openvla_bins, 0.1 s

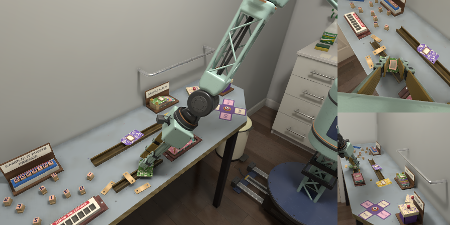R -90 180 892, -60 64 49, 3 -59 81, 34. Camera 726, 1 -81 -59

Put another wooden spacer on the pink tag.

126 126 125 130 128 126 50
